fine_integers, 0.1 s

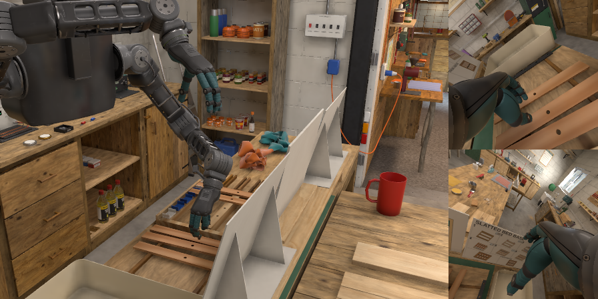R 592 9 590, 0 0 -100, 100 0 0, 96, tips 15 -12 123, 21 106 124, 4 106 125, -13 107 122. L 441 170 110, 0 0 -100, -31 95 0, 33, tips 15 -23 125, 24 -70 126, 6 -71 126, -10 -40 66. Base. Camera 1316 -745 866, -61 71 -35, 76 65 2
59195,941,59020,-22210,-22216,1,9600,1496,-1202,12307,2111,10563,12425,395,10632,12533,-1254,10667,12163,44144,17022,11017,4938,-30984,-46,3266,1495,-2317,12490,2354,-7035,12603,640,-7132,12554,-995,-4018,6589,0,0,0

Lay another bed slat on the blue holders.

59206,928,59032,-22212,-22215,-2,9600,1492,-1200,12307,2112,10562,12425,393,10631,12533,-1256,10666,12164,44927,15336,10717,4808,-31039,140,4287,1489,-1824,12449,2348,-7540,12492,625,-7580,12547,-996,-3974,6596,1,-6,-1
